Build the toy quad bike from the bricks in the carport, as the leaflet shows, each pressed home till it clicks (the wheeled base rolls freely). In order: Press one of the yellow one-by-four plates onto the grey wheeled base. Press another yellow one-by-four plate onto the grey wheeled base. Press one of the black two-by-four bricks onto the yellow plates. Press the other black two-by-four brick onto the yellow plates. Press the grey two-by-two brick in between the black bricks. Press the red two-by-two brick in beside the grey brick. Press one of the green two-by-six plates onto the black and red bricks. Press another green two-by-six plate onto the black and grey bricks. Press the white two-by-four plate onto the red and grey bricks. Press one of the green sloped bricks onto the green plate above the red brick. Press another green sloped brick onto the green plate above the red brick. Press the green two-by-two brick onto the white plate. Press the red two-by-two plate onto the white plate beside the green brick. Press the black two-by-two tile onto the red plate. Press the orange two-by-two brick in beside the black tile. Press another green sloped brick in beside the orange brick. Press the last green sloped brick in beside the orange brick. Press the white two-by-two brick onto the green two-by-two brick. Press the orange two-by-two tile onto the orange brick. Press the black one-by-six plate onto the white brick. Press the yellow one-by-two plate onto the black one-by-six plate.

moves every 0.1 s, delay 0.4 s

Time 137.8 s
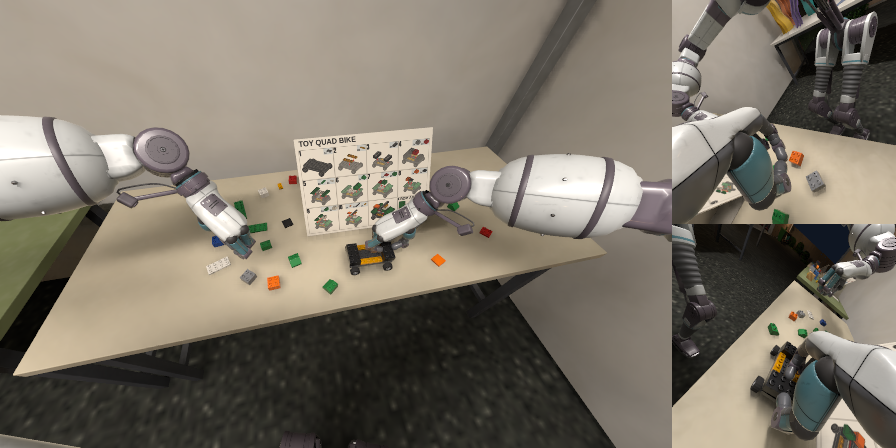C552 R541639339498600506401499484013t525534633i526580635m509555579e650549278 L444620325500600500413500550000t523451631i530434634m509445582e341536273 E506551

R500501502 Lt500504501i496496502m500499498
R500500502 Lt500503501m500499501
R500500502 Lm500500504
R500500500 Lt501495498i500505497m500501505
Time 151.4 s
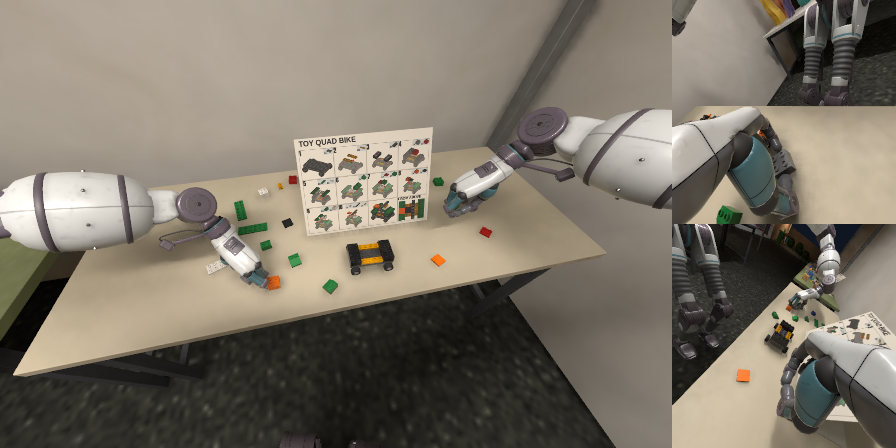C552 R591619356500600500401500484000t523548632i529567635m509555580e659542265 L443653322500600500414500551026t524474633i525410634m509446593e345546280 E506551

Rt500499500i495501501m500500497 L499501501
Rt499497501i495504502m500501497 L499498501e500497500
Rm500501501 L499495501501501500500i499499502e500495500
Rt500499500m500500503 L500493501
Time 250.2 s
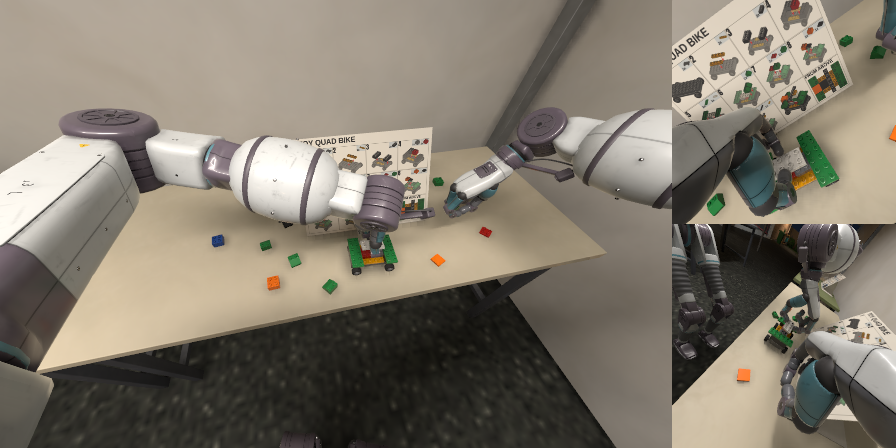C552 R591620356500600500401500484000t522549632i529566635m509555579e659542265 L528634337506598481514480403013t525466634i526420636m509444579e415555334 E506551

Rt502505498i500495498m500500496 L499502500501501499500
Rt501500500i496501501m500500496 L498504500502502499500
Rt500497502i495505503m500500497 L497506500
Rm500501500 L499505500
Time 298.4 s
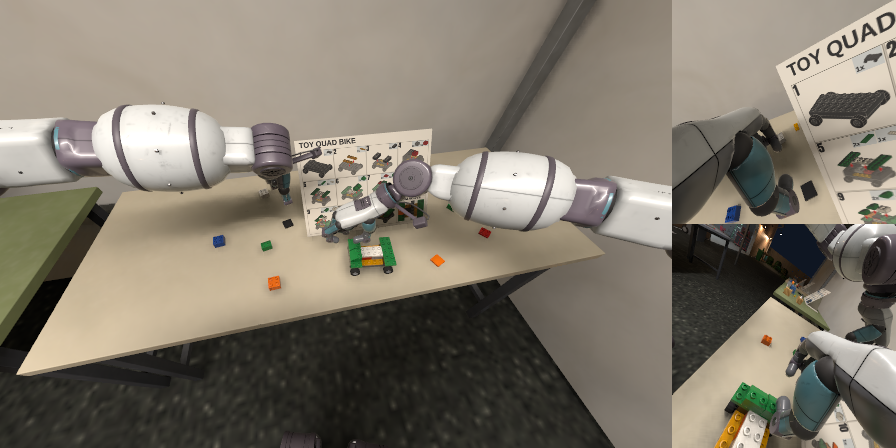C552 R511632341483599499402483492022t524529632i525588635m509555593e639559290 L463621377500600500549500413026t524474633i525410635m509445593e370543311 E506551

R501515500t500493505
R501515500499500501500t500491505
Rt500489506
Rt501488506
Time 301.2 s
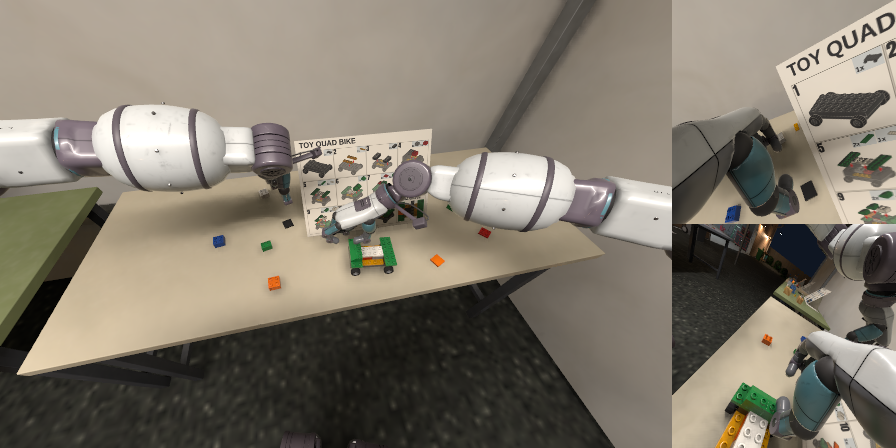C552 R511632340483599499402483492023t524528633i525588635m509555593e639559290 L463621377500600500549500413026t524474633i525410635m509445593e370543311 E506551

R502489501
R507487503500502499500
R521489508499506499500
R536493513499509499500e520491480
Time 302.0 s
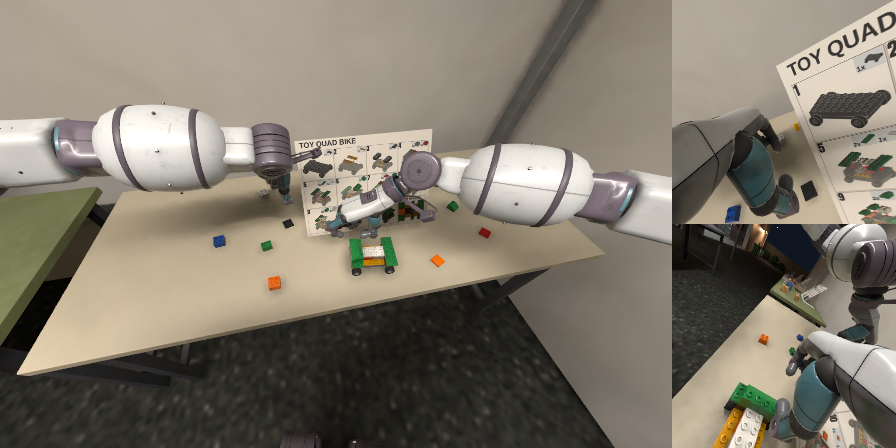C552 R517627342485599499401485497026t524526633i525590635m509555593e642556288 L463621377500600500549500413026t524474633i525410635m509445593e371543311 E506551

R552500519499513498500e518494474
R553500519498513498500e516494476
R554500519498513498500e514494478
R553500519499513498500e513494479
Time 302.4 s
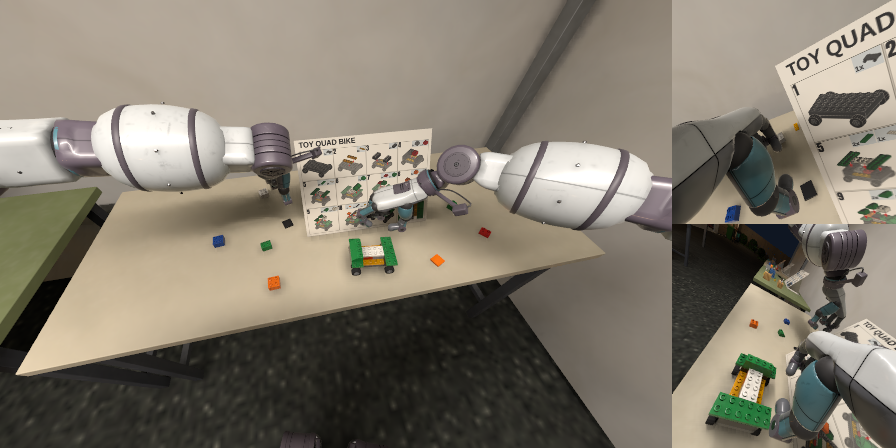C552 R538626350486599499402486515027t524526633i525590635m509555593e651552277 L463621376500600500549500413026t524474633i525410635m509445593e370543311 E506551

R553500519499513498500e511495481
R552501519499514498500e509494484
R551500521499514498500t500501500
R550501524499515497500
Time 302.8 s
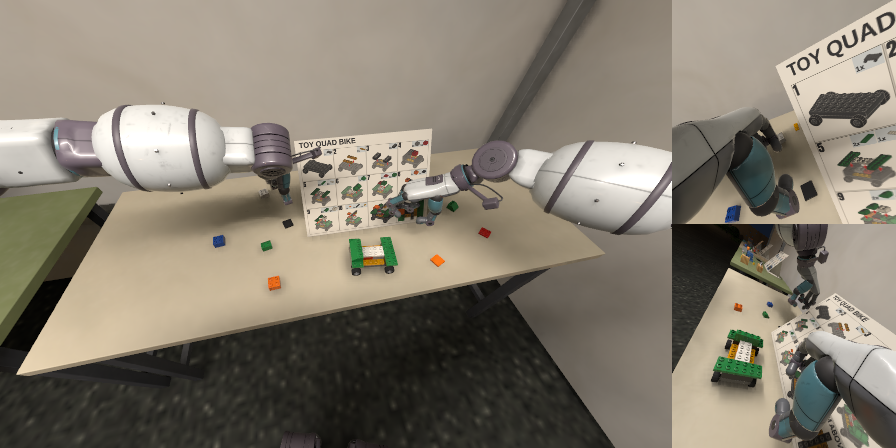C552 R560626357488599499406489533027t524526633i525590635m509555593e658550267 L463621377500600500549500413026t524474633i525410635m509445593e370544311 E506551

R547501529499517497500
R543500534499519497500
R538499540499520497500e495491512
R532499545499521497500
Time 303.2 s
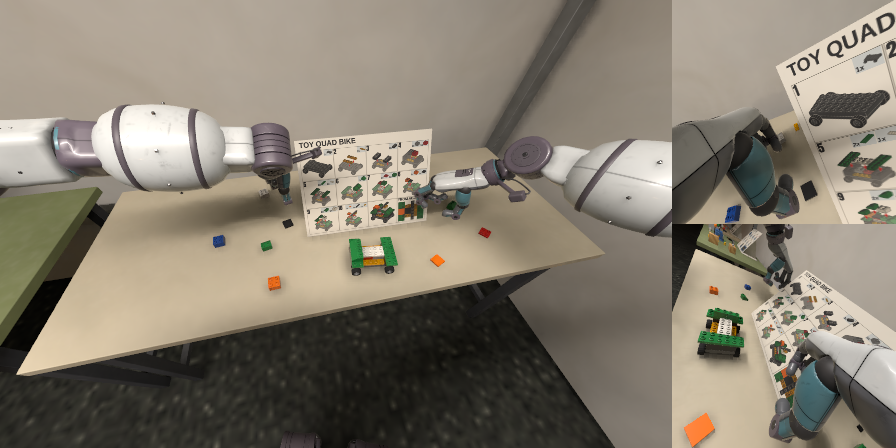C552 R581626365490599500414491551026t524526633i525590635m509555593e662548260 L463621377500600500549500413026t524474633i525410635m509445593e370543311 E506551

R524499550499523497500
R518500552500524496500
R513501554500524496500e479489535
R511501555501523496500e475489539
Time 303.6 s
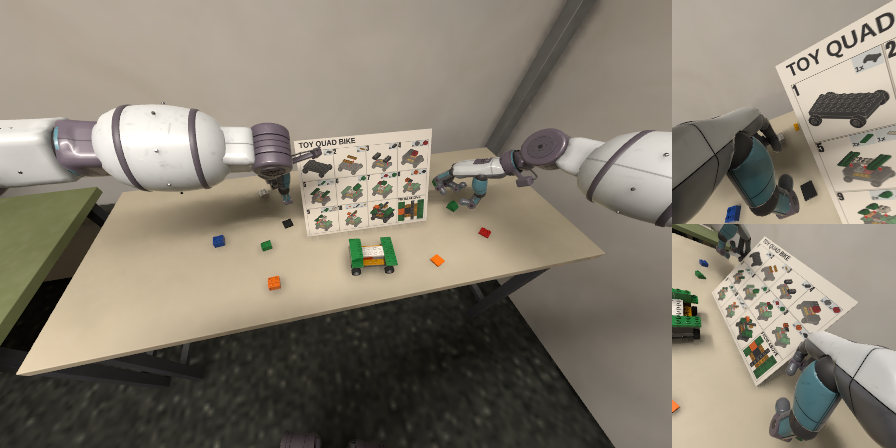C552 R598626380493600499431496572025t524527633i525590635m509555593e661547260 L463621377500600500549500413026t524474633i525410635m509445593e370543311 E506551

R510503556501523496500e471491540
R509508553501522496500e469495539
R506519542501518497500
R504529529502513497500
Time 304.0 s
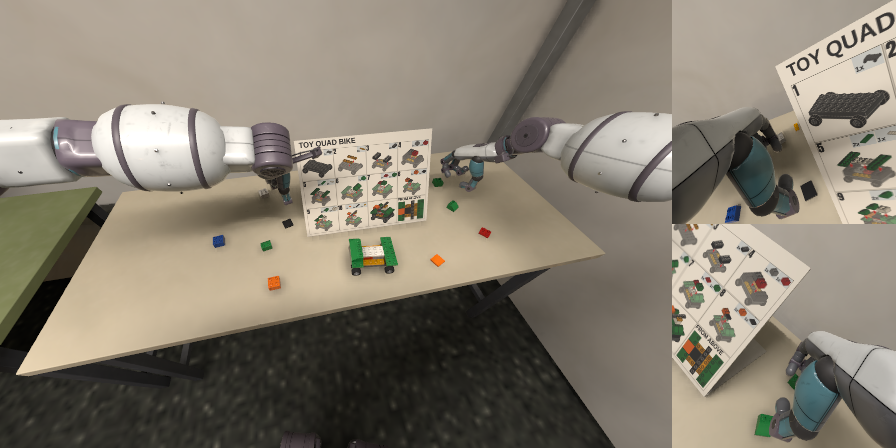C552 R606626401495600498458500591025t524527633i525590635m509555593e655544272 L463621377500600500549500413026t524474633i525410635m509445593e370543311 E506551

R502530515
R501524505
R499514500501500499500
R499505500
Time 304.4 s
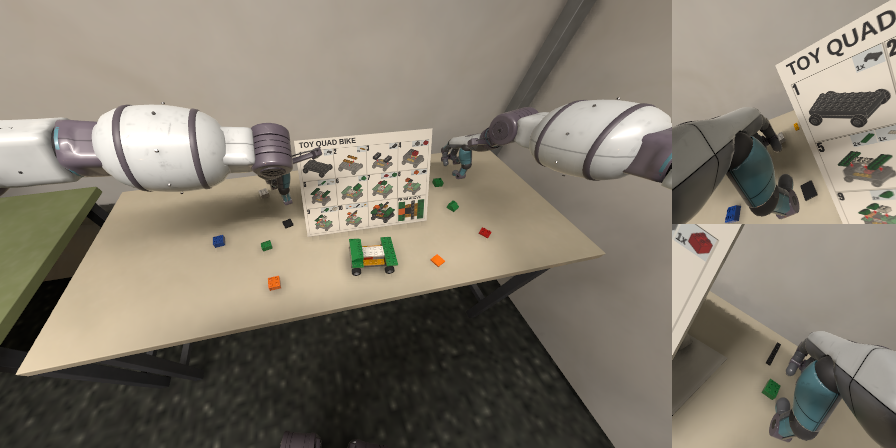C552 R611631420498600498485501599025t524527633i525590635m509555593e643543288 L463621376500600500549500413026t524474633i525410635m509445593e370543311 E506551

hold
hold
R497509506
R496517512e485509513
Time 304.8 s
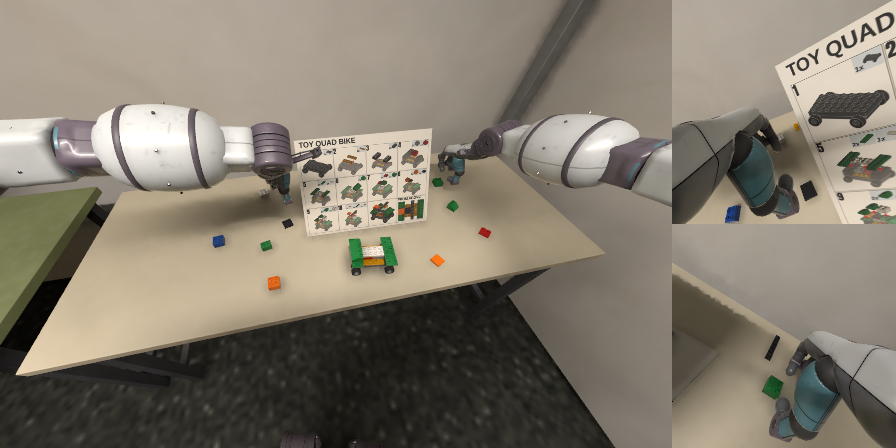C552 R611639422500600500489500599025t524527633i525590635m509555593e639548292 L463621377500600500549500413026t524474633i525410635m509445593e370543311 E506551

R495522511
R497519508
R499519502
R500517500
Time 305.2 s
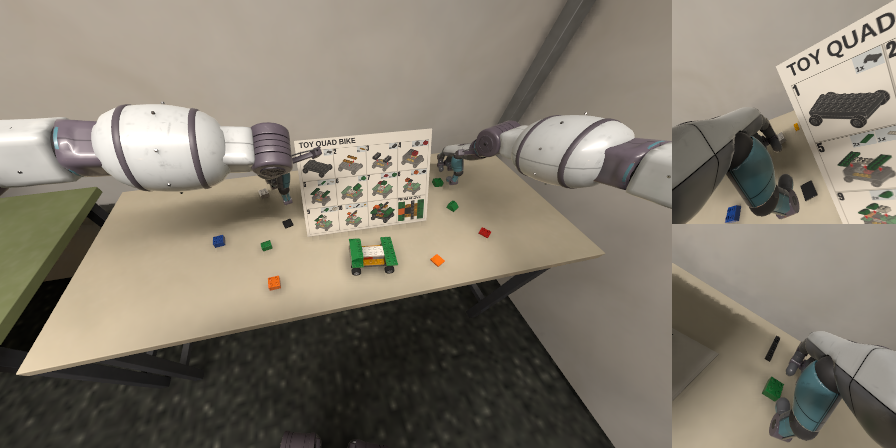C552 R610641424500600500488500599025t524527633i525590635m509555593e638548293 L463621377500600501549500413026t524474633i525410635m509445593e370543311 E506551

R501515500
R501513500
R500509500
hold
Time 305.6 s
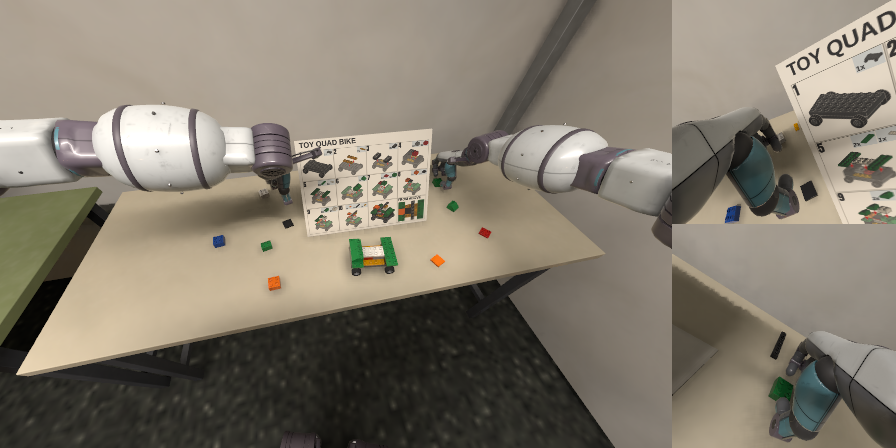C552 R609650426500600500488500599025t524527633i525590635m509555593e633554296 L463621377500600500549500413026t524474633i525410635m509445593e370544311 E506551

Ri499501501
hold
hold
R500500499499501499500
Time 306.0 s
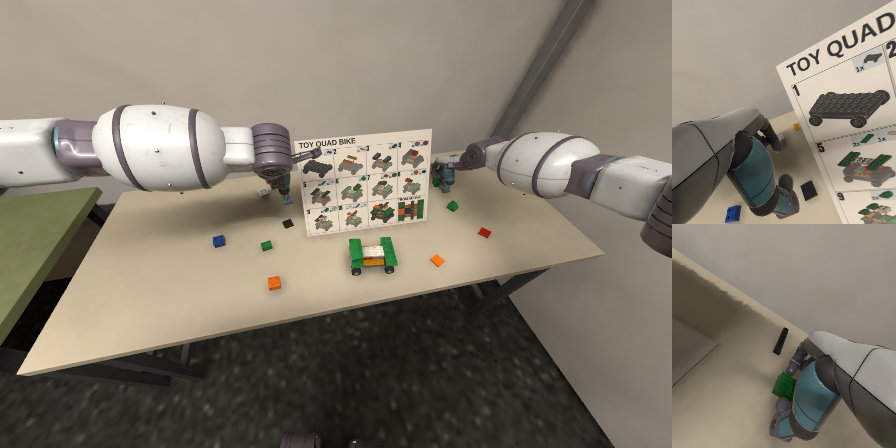C552 R610653427500600501489499599025t524527633i525590634m509555593e632557297 L463621377500600500549500413026t524474633i525410635m509445593e370544311 E506551

R500497499
R501494500499501500500
R501492500500501500500
R501494500500501500500
hold
R500500500
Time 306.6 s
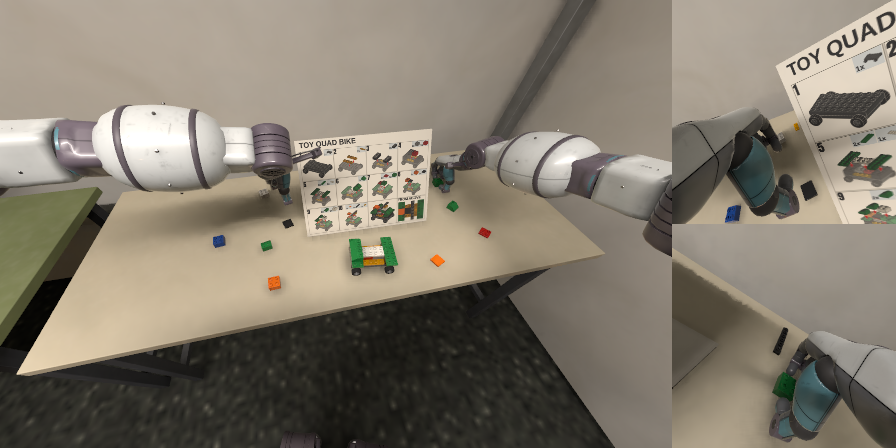C552 R610653427500600500490500599026t524527633i525590635m509555593e633556297 L463621377500600500549500413026t524474633i525410635m509445593e370544311 E506551

hold
Rt500501501i500498500
Rt500505501i501495500
Rt500505500i501495500
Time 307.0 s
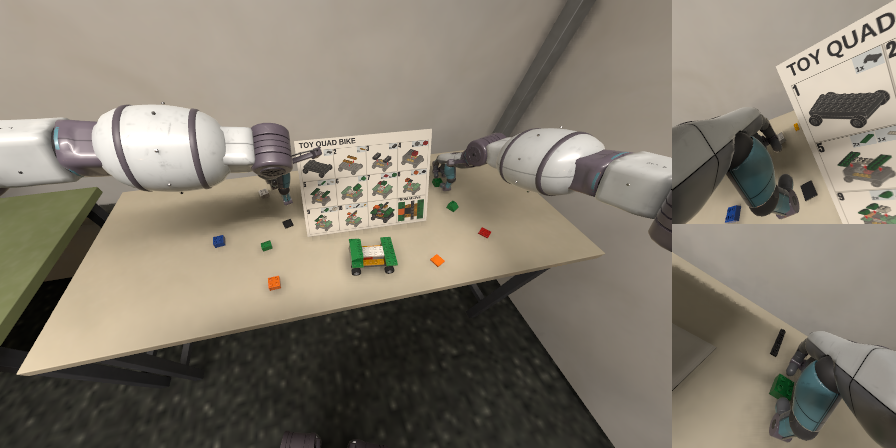C552 R610651427500600500491500600026t524527633i525591635m509555593e633555297 L463621377500600500549500413026t524474633i525410635m509445593e370544311 E506551

Ri501495500
Ri500495500
Rt500501500i500495500
Rt500502500i500495500
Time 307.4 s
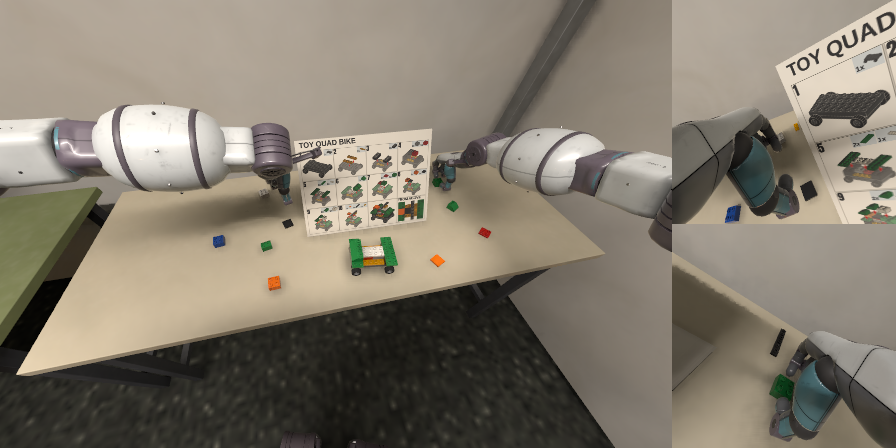C552 R610651427500600500491500600023t524528634i525588635m509555593e633555296 L463621377500600500549500413026t524474633i525410635m509445593e370543311 E506551

Rt500499500i500499500
Rt501504498i501495497m500500498
Rt501509496i502491495m500499496
Rt501513495i502488494
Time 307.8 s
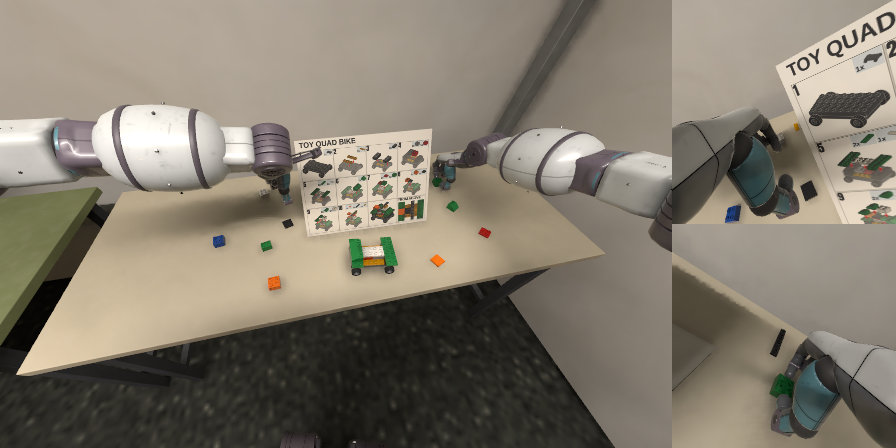C552 R610651427500600500491500600016t524532633i526582636m509555593e633555296 L463621377500600500549500413026t524474633i525410635m509445593e370544311 E506551

Rm500500496
Rt501513496i502486495m500500496
Rm500500496
Rm500500496
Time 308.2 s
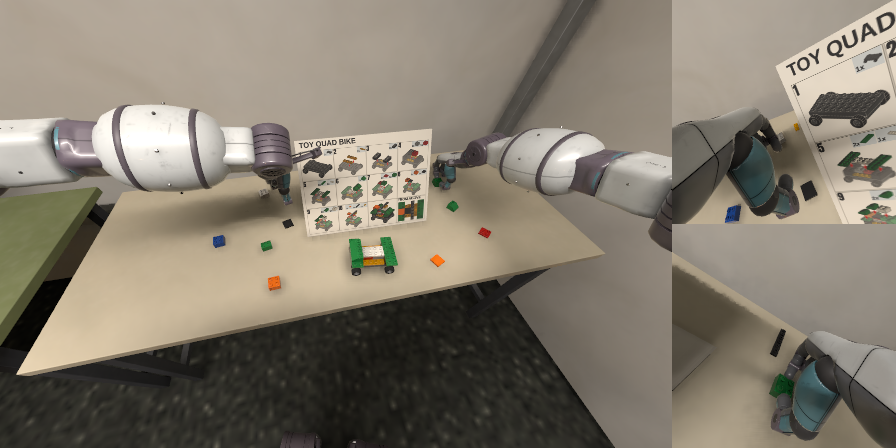C552 R610651427500600500491500600014t524533633i526580635m509555591e633555296 L463621377500600500549500413026t524474633i525410635m509445593e370544311 E506551

Rt501513495m500500496
hold
Rm500500496
R500500500
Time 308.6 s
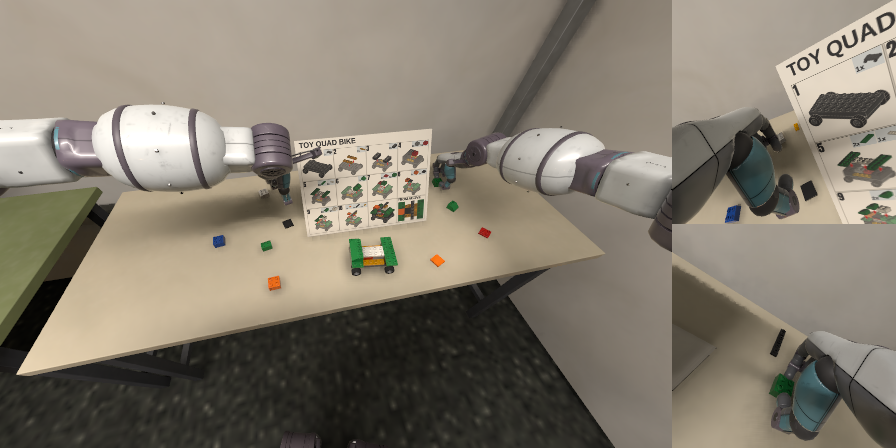C552 R610651427500600500491500600013t525534633i526580635m509554586e633555297 L463621377500600500549500413026t524474633i525410635m509445593e370543311 E506551

R500497500e500494501
R500493500m500502499
R500490500
R500490500
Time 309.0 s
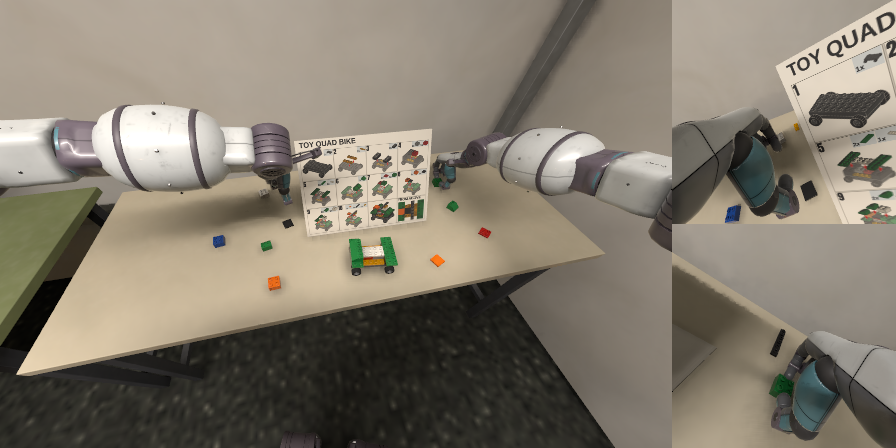C552 R610651427500600500491500600013t525534633i526580636m509554581e633555297 L463621377500600500549500413026t524474633i525410635m509445593e370544311 E506551

R500490500
R500489500
R500483500
R499475500
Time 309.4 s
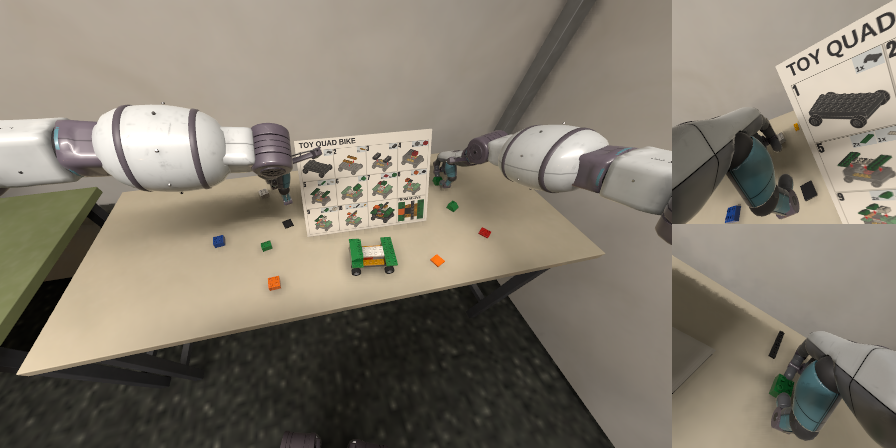C552 R610648426500600500491500600014t525534633i526580636m509556579e634552296 L463621377500600500549500413026t524474633i525410635m509445593e370544311 E506551

R498465498
R497461492e512475491
R494464479499501500500
R489474465497501500500
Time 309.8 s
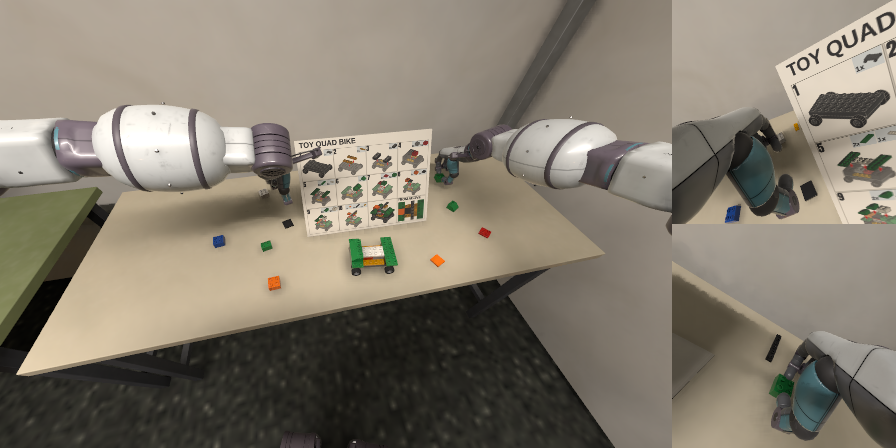C552 R610644426500600500491500600014t525534633i526580636m509556579e635550295 L463621377500600500549500413026t524474633i525410635m509445593e370543311 E506551

R486485454496500500500
R484492450496500500500e524484471
R482497447496501501500e522486472
R481498447496501501500e520490473
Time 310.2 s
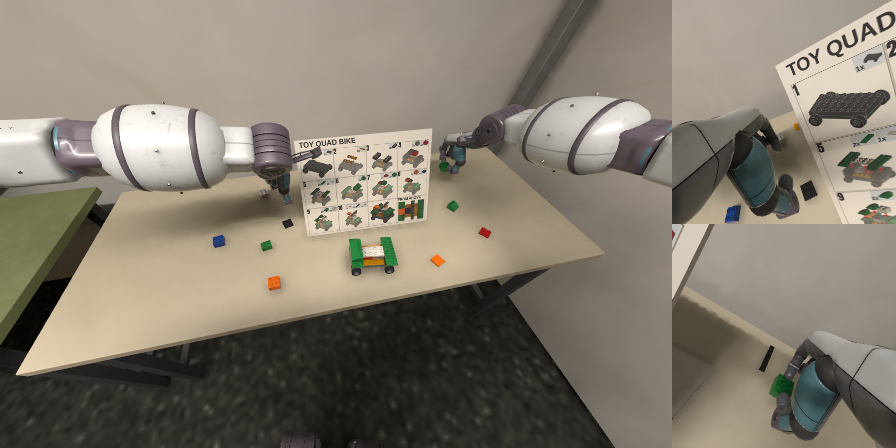C552 R608629423500600500491500600014t525534633i526580636m509556579e640541291 L463621376500600500549500413026t524474633i525410635m509445593e370543310 E506551

R478501447496500500500e517495476
R475501450496500500500e514497479
R470502452496500500500e511498483
R466501455496500500500e506497490
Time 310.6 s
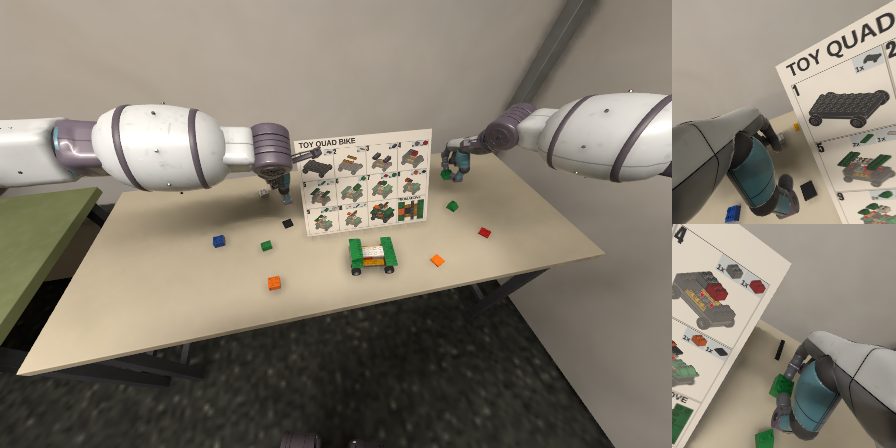C552 R602624403501600497492504600014t525534633i526580636m509556579e650534280 L463621377500600500549500413026t524474633i525410635m509445593e370543311 E506551

R462502458496500500500e503498495
R459500462496501500500e498498503
R455502465496501500500e494500510
R453501468496500500500e491501514
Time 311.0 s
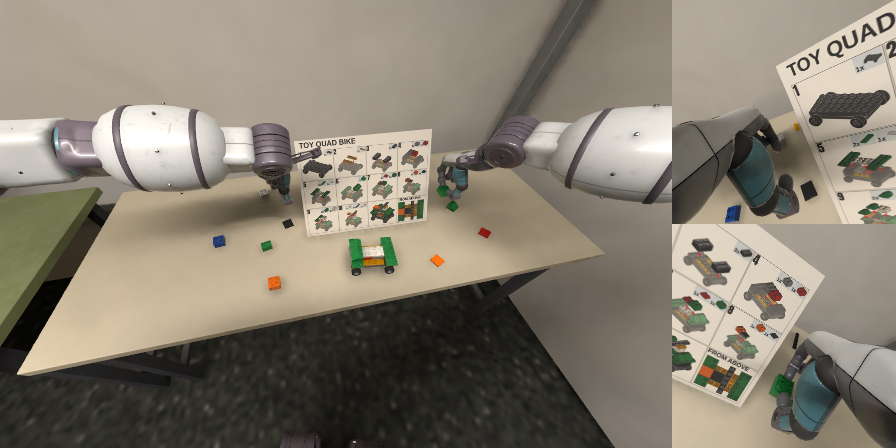C552 R592624382501600493493507599014t525534633i526580636m509556579e656533270 L463621377500600500549500413026t524474633i525410635m509445593e370544311 E506551

R451499471497500500500e488498518
R451500472497500500500e486498521
R451502471497500500500e483500524
R451500472497500500500e480500526
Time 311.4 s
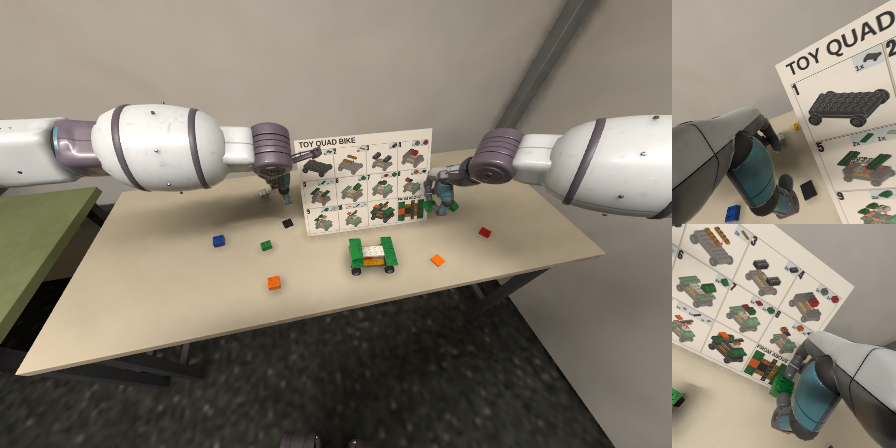C552 R576624366501599489494511599014t525534633i526580636m509556579e656531270 L463621376500600500549500413026t524474633i525410635m509445593e370543311 E506551

R451500472497500500500e479500527
R451502472497500500500e476502529
R453502473e474503529
R458504476498501500500e475504527
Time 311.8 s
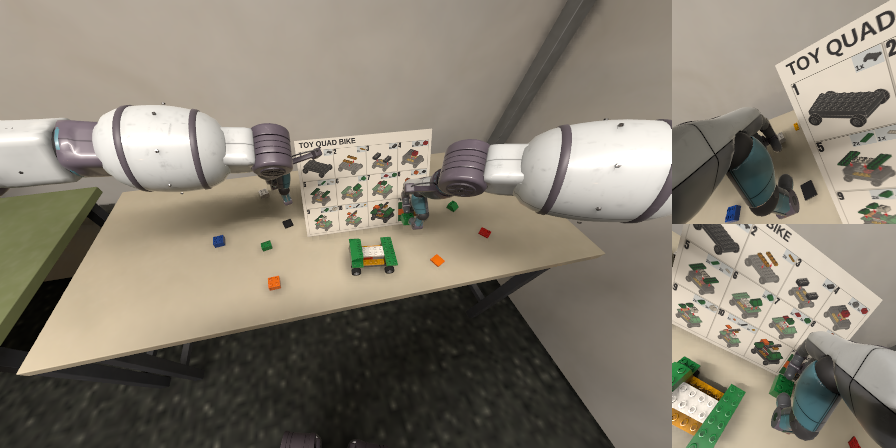C552 R556625354502599485494515599014t525534633i526580636m509556579e651532278 L463621377500600500549500413026t524474633i525410635m509445593e370544311 E506551

R471510483e481506520
R485513491
R495510497
hold
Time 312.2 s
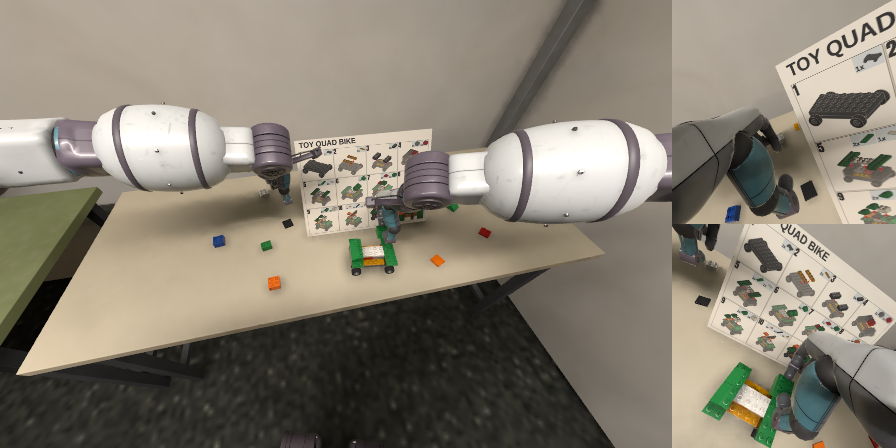C552 R536625343502598482495518598014t525534633i526580636m509556579e642532289 L463621377500600500549500413026t524474633i525410635m509445593e370543311 E506551

hold
R500500500
R500501500
R502504500499498500500
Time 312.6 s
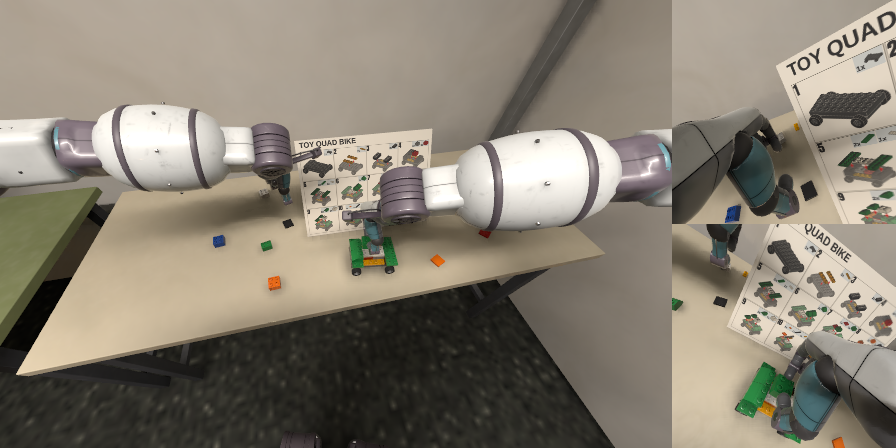C552 R528629338502598481496519598014t525534633i526580636m509556579e636535295 L463621377500600500549500413026t524474633i525410635m509445593e370543311 E506551

R504506500499497500500
R504508500
R502508499
R500509499
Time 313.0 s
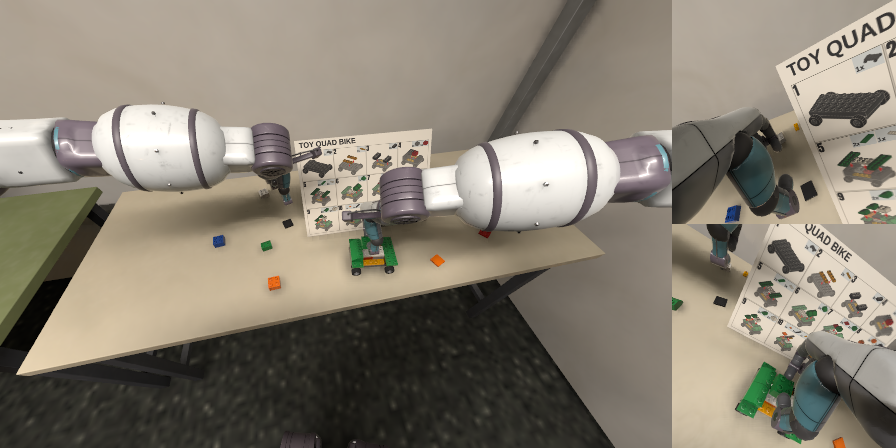C552 R528629338502598481496519598014t525534633i526580636m509556579e636535295 L463621377500600500549500413026t524474633i525410635m509445593e370543311 E506551

R500509500
R499506500
R499502500
R498500500
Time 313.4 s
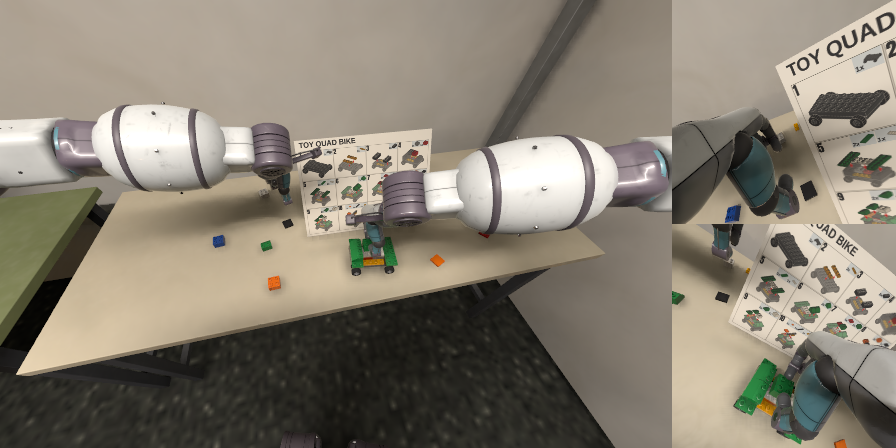C552 R529632338502598480493520598014t525534633i526580636m509556579e637537295 L463621377500600500549500413026t524474633i525410635m509445593e370543311 E506551

hold
R499503500
R499505500
R500505499
